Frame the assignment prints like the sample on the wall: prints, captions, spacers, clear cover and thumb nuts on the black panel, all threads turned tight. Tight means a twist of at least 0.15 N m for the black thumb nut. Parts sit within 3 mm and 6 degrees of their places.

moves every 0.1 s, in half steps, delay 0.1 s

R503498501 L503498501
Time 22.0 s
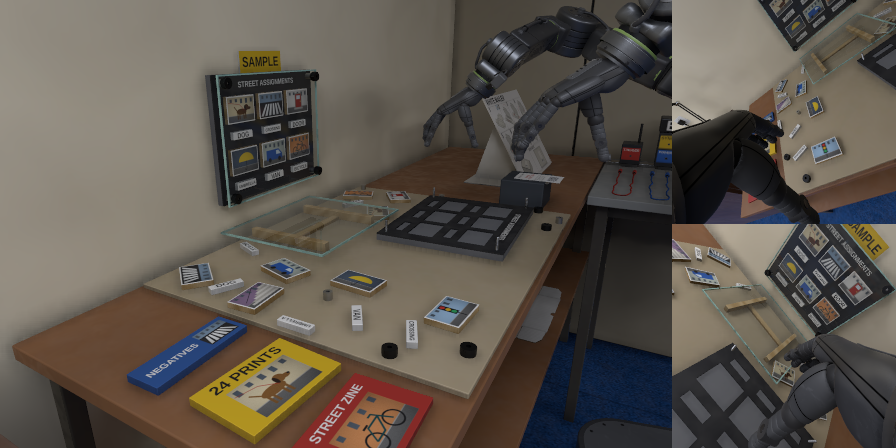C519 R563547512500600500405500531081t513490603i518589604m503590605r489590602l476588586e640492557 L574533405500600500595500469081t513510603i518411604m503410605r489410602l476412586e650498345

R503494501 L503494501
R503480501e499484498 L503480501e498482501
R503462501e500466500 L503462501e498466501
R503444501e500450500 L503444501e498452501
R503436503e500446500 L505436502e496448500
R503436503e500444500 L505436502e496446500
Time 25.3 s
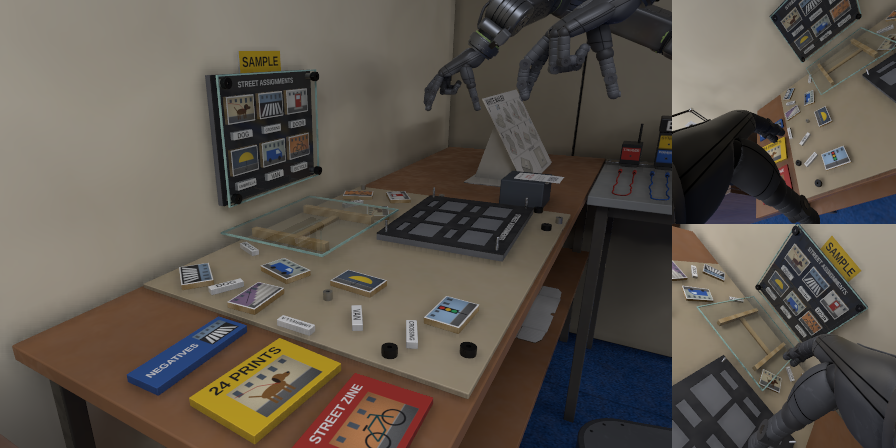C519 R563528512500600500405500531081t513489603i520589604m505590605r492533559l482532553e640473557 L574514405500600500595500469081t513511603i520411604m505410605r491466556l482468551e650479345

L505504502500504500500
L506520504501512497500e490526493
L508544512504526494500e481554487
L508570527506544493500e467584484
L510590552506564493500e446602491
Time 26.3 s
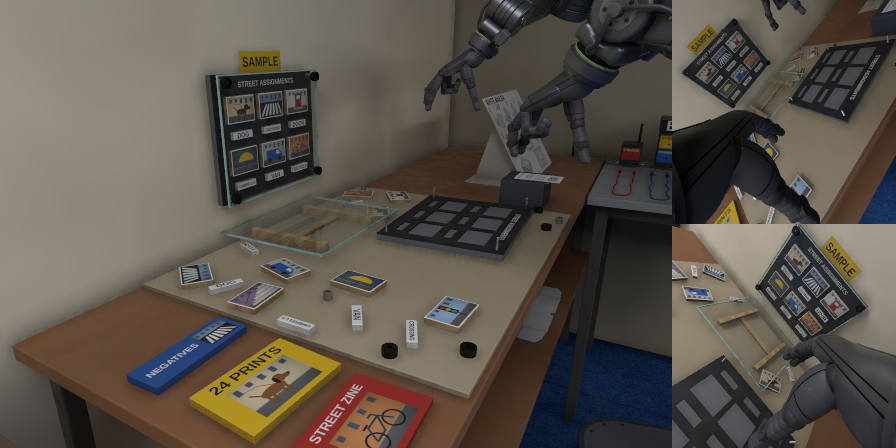C519 R562528512500600500405500531081t513489603i520589604m505590605r492534556l482532551e640472557 L578539427504600501549499413081t513511603i520411604m505410605r491466556l482468551e631506347

L525532576498558510500e441526531
L518516545
L511506519
L507500506501504502500
hold
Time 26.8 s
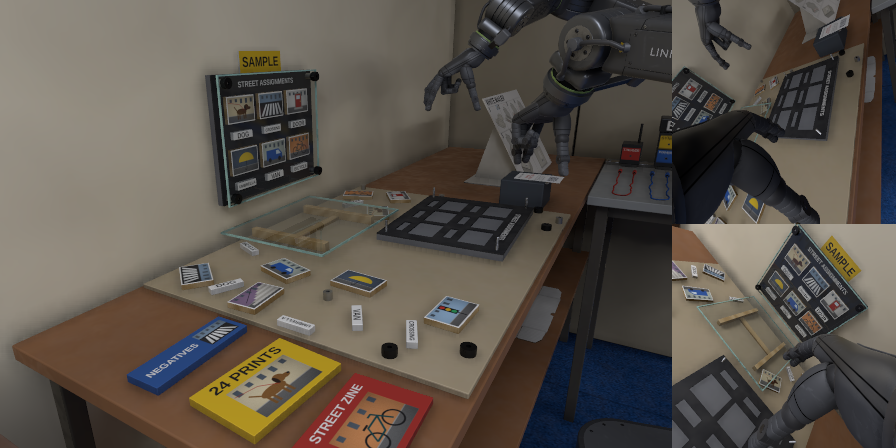C519 R563528512500600500405500531081t513489603i520589604m505590605r492533556l482532551e640472557 L581543436500600500526500403081t513511603i520411604m505410605r491466556l482468551e624509351

L503498501
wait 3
L503498503
L505496502
hold
hold
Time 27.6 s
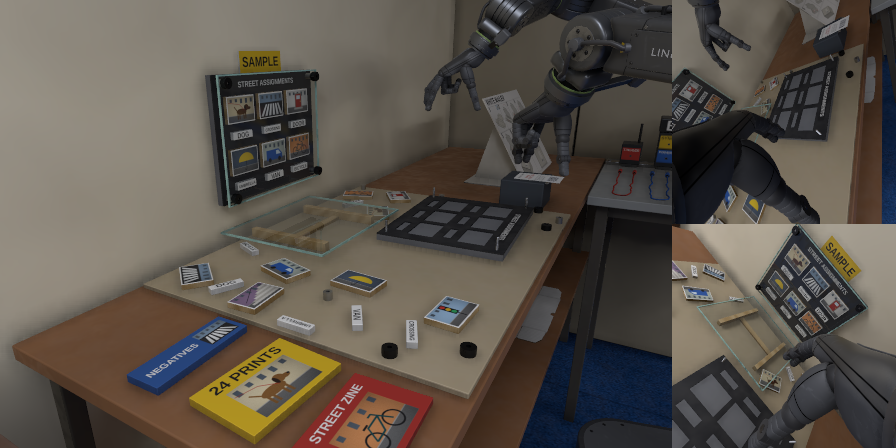C519 R563528512500600500405500531081t513489603i520589604m505590605r492533556l482532551e640472557 L581543437500600500526500403081t513511603i520411604m505410605r491466556l482468551e624509351

hold
R517498534
R531496565
R547496595
R554496610e573508579
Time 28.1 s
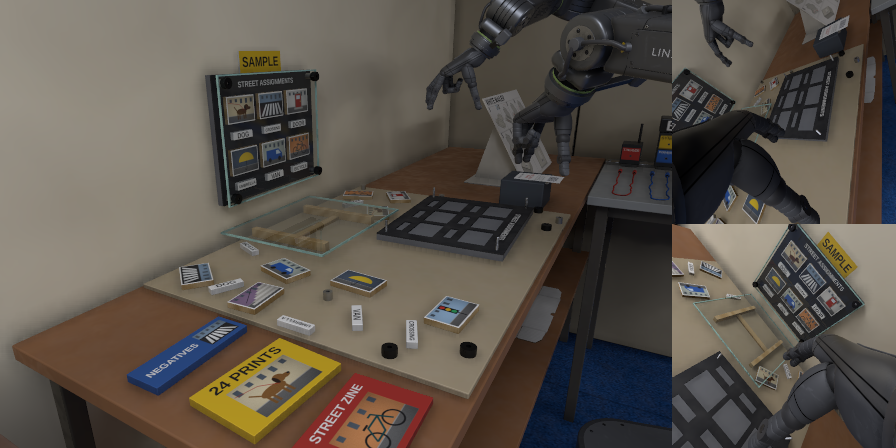C519 R566528519500600500405500531081t513489603i520589604m505590605r492533556l482532551e645473564 L581543436500600500526500403081t513511603i520411604m505410605r491466556l482468551e624509351

R557498617e579510579
R557498617e584514574
R557498617e587520571
R557498617e589524566
R558498619e590528558
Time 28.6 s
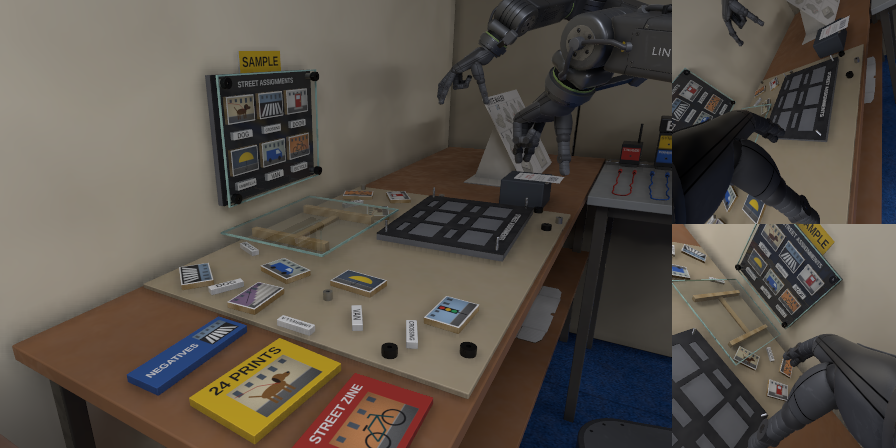C519 R577528543500600500405500531081t513489603i520589604m505590605r492533556l482532551e662476579 L582543437500600500526500403081t513511603i520411604m505410605r491466556l482468551e624509351

R556498620e589532552
R557500617e588534546
R555500613e583538539
R550500602e575532530
R544500588
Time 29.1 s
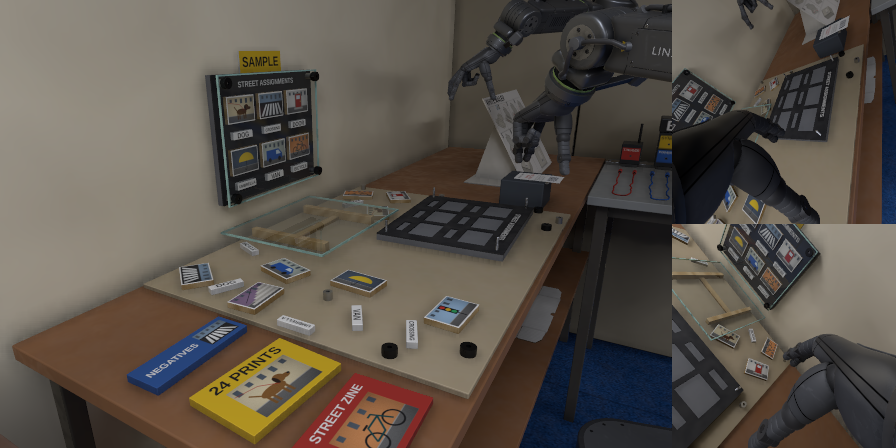C519 R588527567500600500405500531081t513489603i520589604m505590605r492533556l482532551e681483589 L582543437500600500526500403081t513511603i520411604m505410605r491466556l482468551e624509351

R528500558
R516498530
hold
hold
L502500499
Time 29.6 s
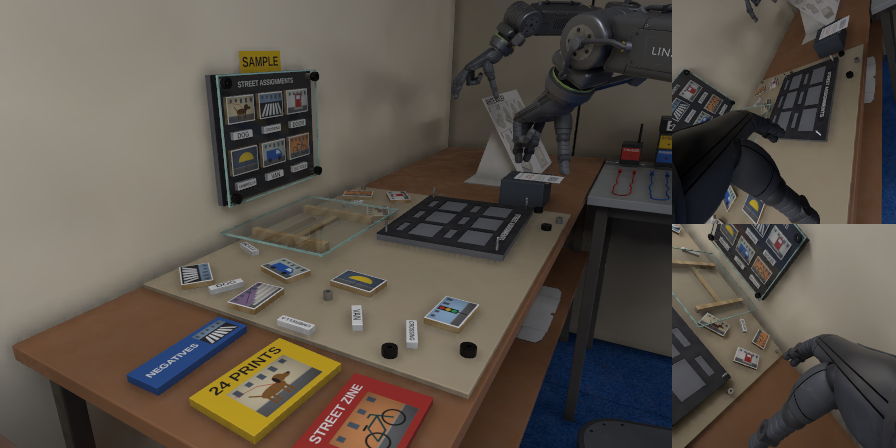C519 R591527574500600500405500531081t513489603i520589604m505590605r492534556l482532551e686485590 L582543437500600500526500403081t513511603i520411604m505410605r491466556l482468551e624509351

hold
hold
hold
R504498498
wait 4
B504501498
B512502495
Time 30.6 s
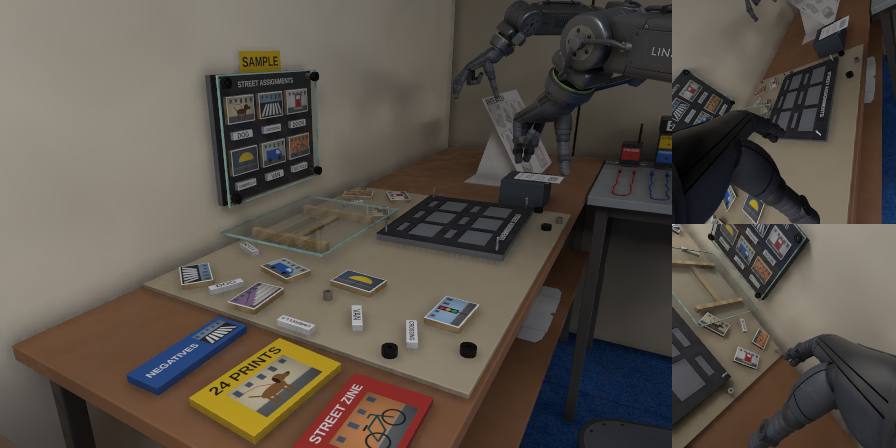C519 R591527574500600500405500531081t513489603i520589604m505590605r492534556l482532551e686485590 L581543437500600500525500403081t513511603i520411604m505410605r491466556l482468551e623509351

B520504492
B528506489
B536507486
B542508483
B547509481
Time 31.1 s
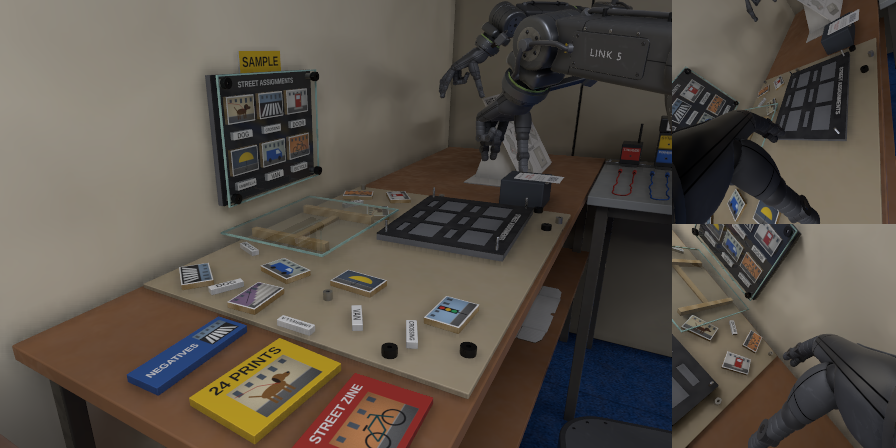C519 R580527581500600500406500535081t513489603i520589604m505590605r492533556l482532551e675485593 L564543444500600500521500402081t513511603i520411604m505410605r491466556l482468551e602509357

B552510479
B555510478
B557510477
B558511476
B558511476
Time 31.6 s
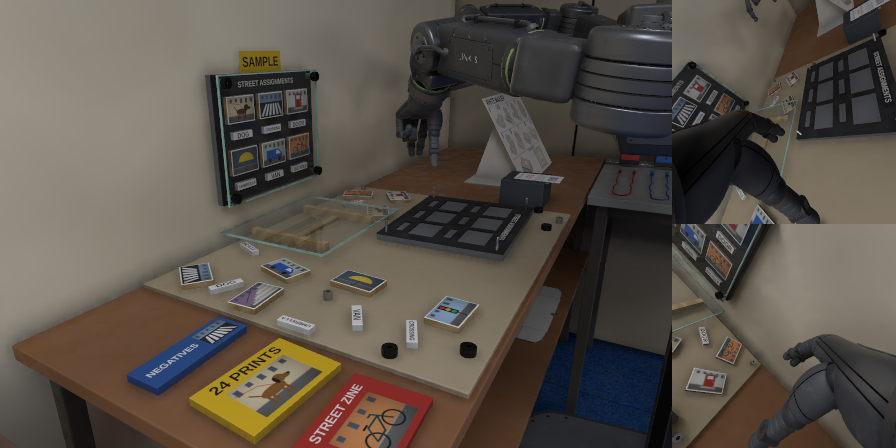C519 R560527595500600500410500543081t513489603i520589604m505590605r492533556l482532551e656485599 L533543460500600500513500401081t513511603i520411604m505410605r491466556l482468551e564509370

B557510477
B554510478
B549510480
B544509482
B539507485
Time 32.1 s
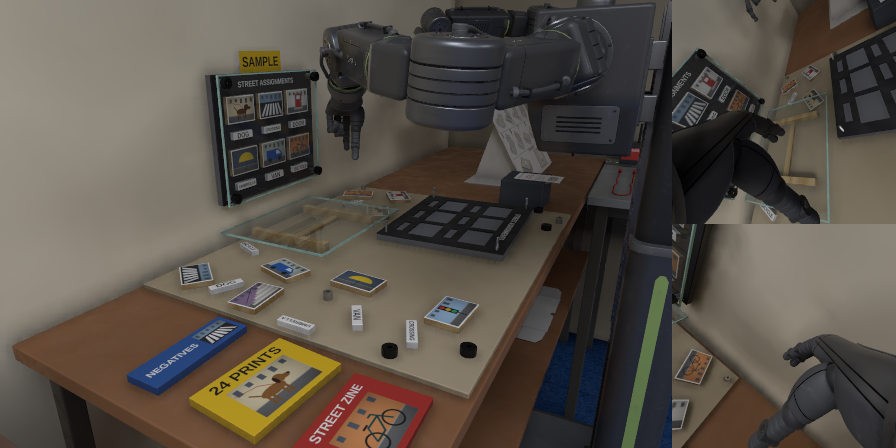C519 R543528610501600500413501550081t513489603i520589604m505590605r492533556l482532551e639485606 L505543477500600500505500400081t513511603i520411604m505410605r491466556l482468551e529509385

B532506487
B524505490
B516503493
B508501497
hold
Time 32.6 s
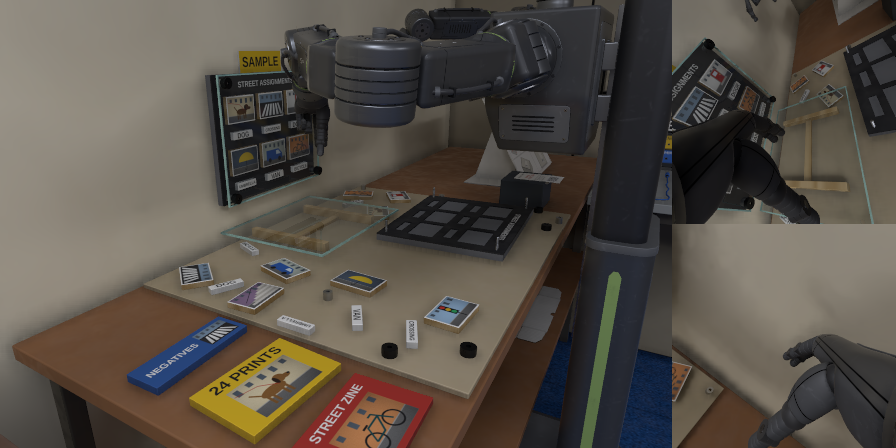C519 R536527616501600500415501553081t513489603i520589604m505590605r492534556l482532551e633485609 L494543485500600500502500400081t513511603i520411604m505410605r491466556l482468551e515508392

hold
hold
hold
hold
hold
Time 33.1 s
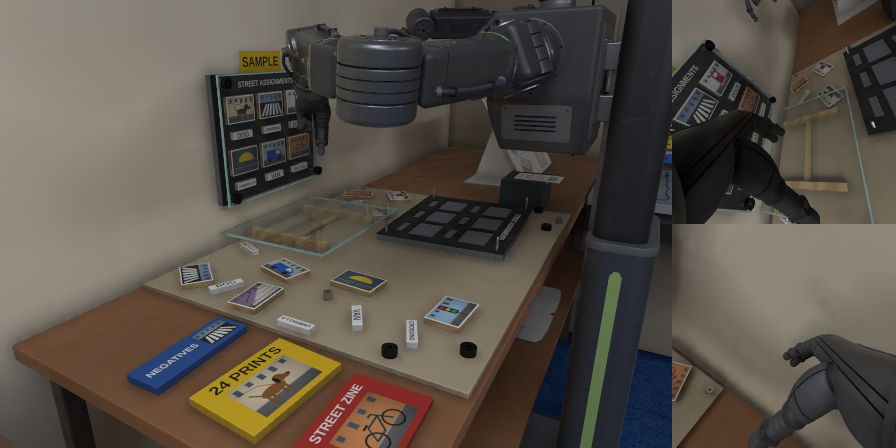C519 R536527616500600500415500553081t513489603i520589604m505590605r492534556l482532551e632485609 L494543485500600500502500400081t513511603i520411604m505410605r491466556l482468551e515509392

hold
R504498498 L488528477500522500500t500499500i500503501m500501500
L471560456500544500500t500494501i500508501m500507500
L459590437500562500500t500489501m500511500
L453604429500570500500t500492501i500505500m500505500
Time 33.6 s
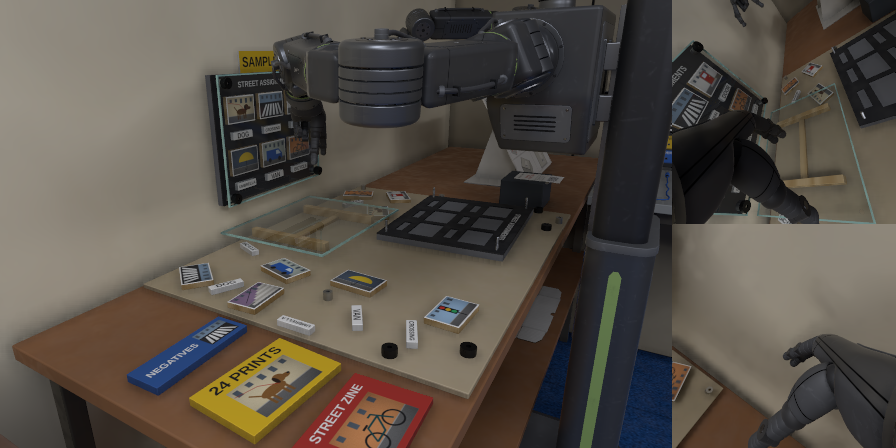C519 R537527616500600500415500553081t513489603i520589604m505590605r492534556l482532551e632485609 L490550480500600500483500401075t513505604i520418605m505417605r491466556l482468551e516510391

L451610425500572500500t500495500i500504500m500505500
L452612427501574502500t500491501i500505501m500504500r500500499l500499499
L455616428501572502500t500499500i500502500m500502500r501500500
L457616434501568502500m500501500
L465610446501556502500e473542543
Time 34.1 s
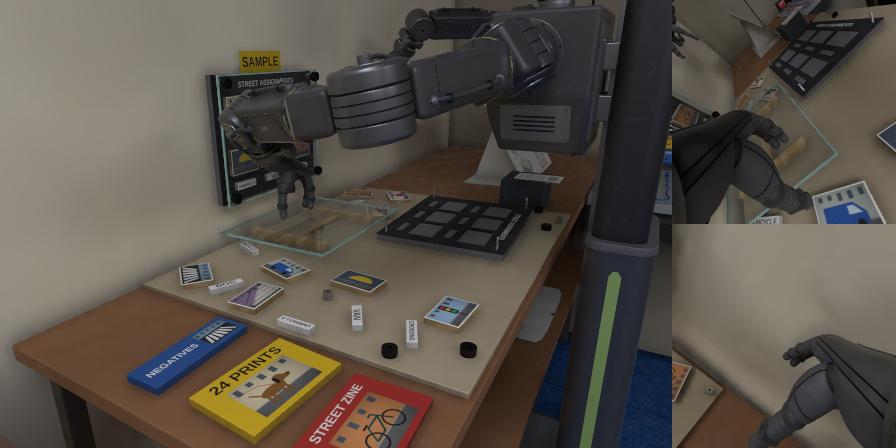C519 R536527616500600500415500553081t513489603i520589604m505590605r492533556l482532551e632485609 L480574466500600501438501421063t513498605i520423606m505422605r492466555l482467550e512517396

L475598459498542501500e476530539
L487566475498526501500r499500500e484516527
L494534487
hold
hold
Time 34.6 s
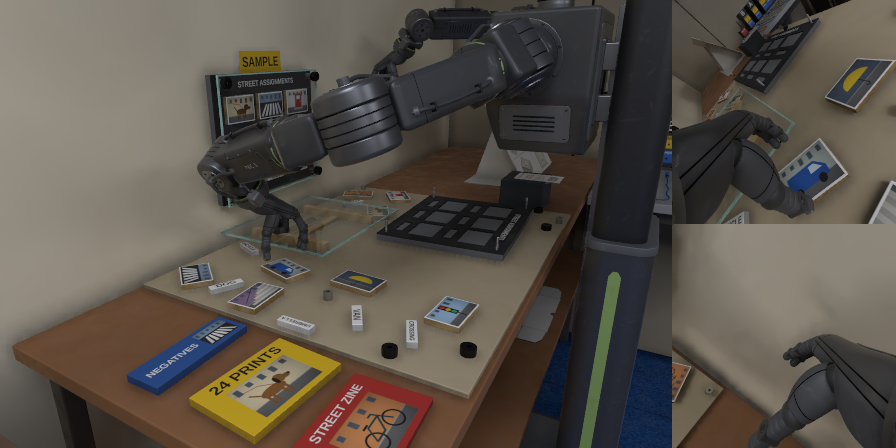C519 R536527616500600500415500553081t513489603i520589604m505590605r492534556l482532551e632485609 L477587460501600500424501435065t513499605i520422605m505422605r491466556l482467550e509521401

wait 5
L500500500
hold
hold
L502498499
hold
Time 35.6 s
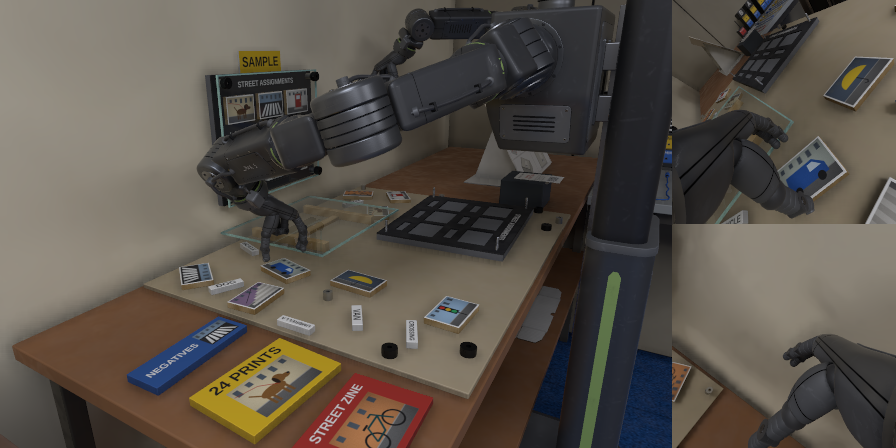C519 R536527616500600500415500553081t513489603i520589604m505590605r492534556l482532551e632485609 L476587460500600500424500435065t513499605i520422605m505422605r491466555l482467550e509521401

hold
L503522497501498502500
L503542497501496502500
L503548497
L502538499
L502522499
L502510499
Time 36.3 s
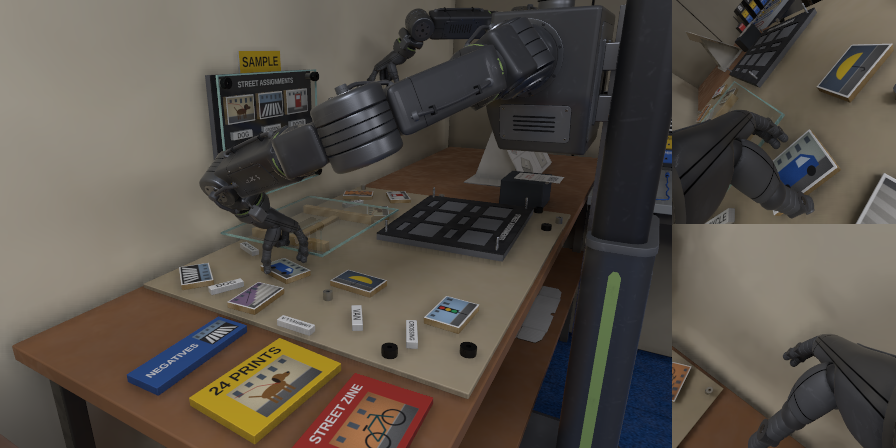C519 R536527616500600500415500553081t513489603i520589604m505590605r492534556l482532551e632485609 L476594460500600500425500433065t513499605i520422605m505422605r491466555l482467550e509524402

hold
Lt500497500i500503500m500503500
Lt500492500i500508500m500508500
Lt500497500i500501500m500501500
Lt500492500i500503500m500503500r500500499l500500499
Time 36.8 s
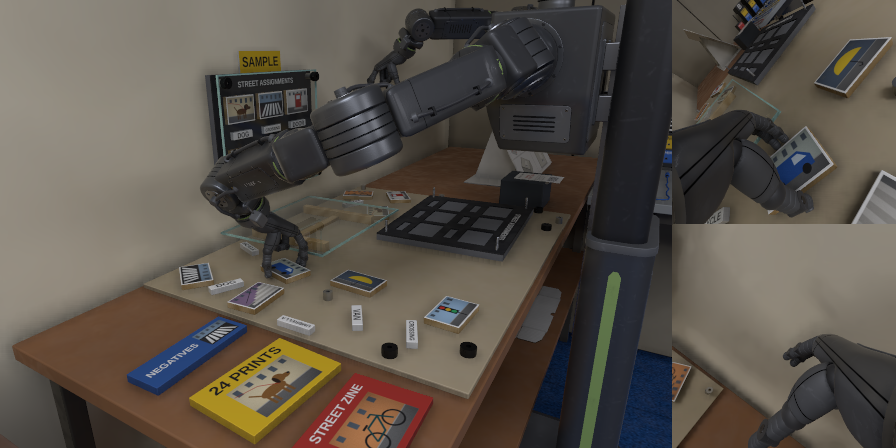C519 R536527616500600500415500553081t513489603i520589604m505590605r492533556l482532551e632485609 L476595460500600500425500433056t513495605i520427605m505427605r491466556l482467550e509524402

Lt500488499i500505500m500505499r500500497l500500498
Lt500488499i500507500m500507499
L502496499t500488499i500508500m500508499l501500498
L502480499r500500498l501499498
L505464502500502500500t501488499r500500498
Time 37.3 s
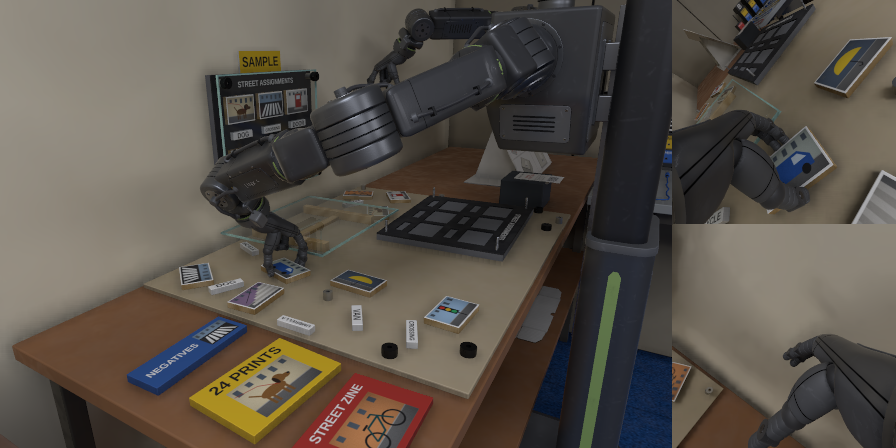C519 R536527616500600500415500553081t513489603i520589604m505590605r492534556l482532551e632485609 L476595460500600500425500433052t513492604i520428605m505427605r491466553l482467547e509524402

L525448517500510500500r500500498l500500498
L549440537500520500500
L576444558500530500500r500500498l500500498e490482507
L595456571500538500500e483480516
L606466580500542500500e475484531
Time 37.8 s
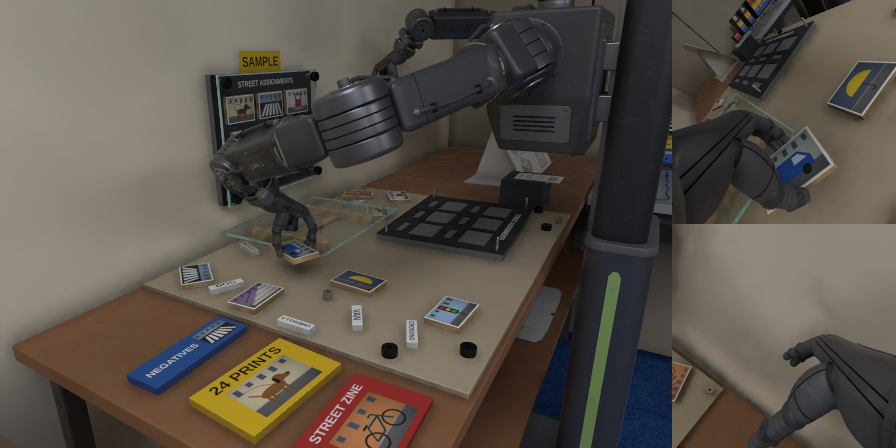C519 R537527616500600500415500553081t513489603i520589604m505590605r492534556l482532551e632485609 L484585466499600500418500442052t513492604i520428606m505428605r492467550l482466545e509520401

L610474584500544500500r500499498l500499499e466482546
L613480585500546500500e459480560
L613484585499546498500e454478573
L613488585499546498500e454486584
L615490585501548497500e455488599
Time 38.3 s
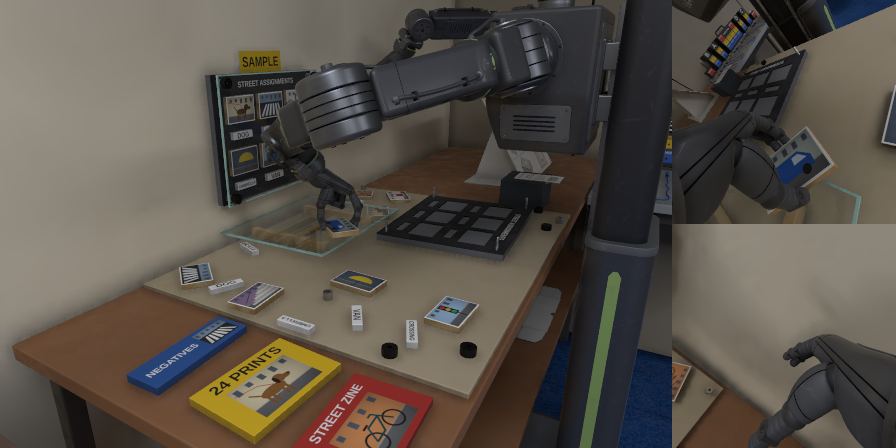C519 R537527616500600500415500553081t513489603i520589604m505590605r492534556l482532551e632485609 L506580484499600500405499470052t513492604i520428606m505428605r492466548l482465543e501516413

L615494585502546499500e460498610
L615496585502546499500e462492626
L615498585500546500500e469492641
L613500585500546500500e479496648
L613504585500546500500e493508655
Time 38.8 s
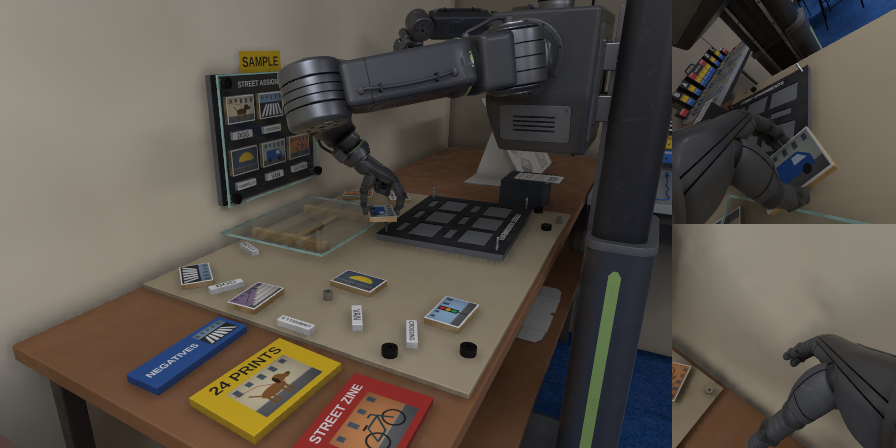C519 R537527616500600500415500553081t513489603i520589604m505590605r492534556l482532551e632485609 L529579501499600500400499503052t513492604i520428606m505428605r492466548l482465543e494515438

L613508585502546499500e507516657
L612512584501546497500e522506666
L611516582501546497500e534502664
L602522575502542499500
L591530567502536499500
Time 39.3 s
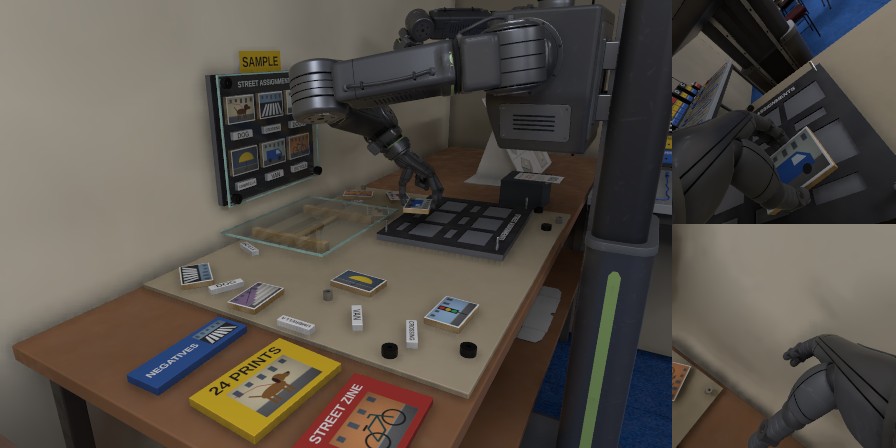C519 R537528616500600500415500553081t513489603i520589604m505590605r492534556l482532551e632485609 L551582518500600500406500535052t513492604i520428606m505428605r492466548l482465543e498516471

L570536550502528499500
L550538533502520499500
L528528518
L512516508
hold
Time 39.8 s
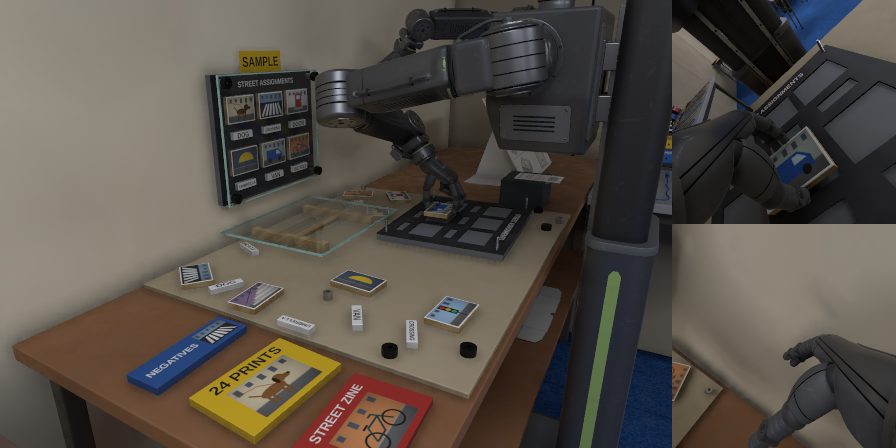C519 R537527616500600500415500553081t513489603i520589604m505590605r492534556l482532551e632485609 L563588527500600500413500550052t513492604i520428606m505428605r492466548l482465543e505522484

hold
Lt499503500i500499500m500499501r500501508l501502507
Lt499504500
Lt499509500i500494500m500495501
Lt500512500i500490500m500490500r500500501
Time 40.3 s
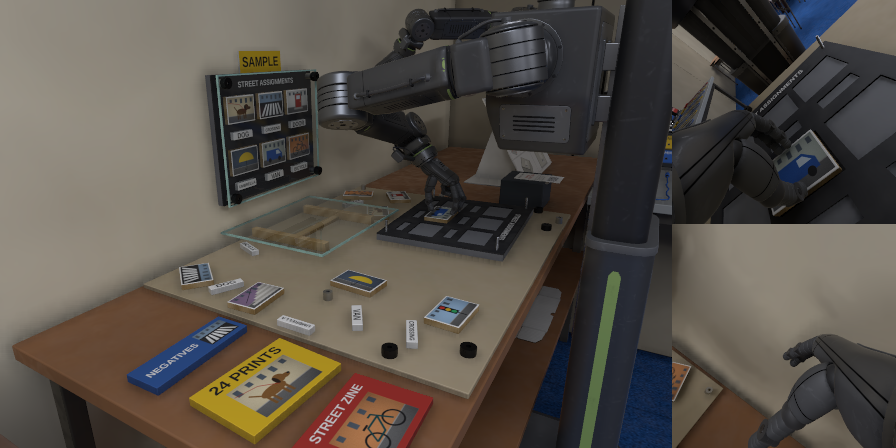C519 R537528616500600500415500553081t513489603i520589604m505590605r492534556l482532551e632485609 L563589528500600500413500550044t513489604i520432605m505432605r492467555l483467549e505522484

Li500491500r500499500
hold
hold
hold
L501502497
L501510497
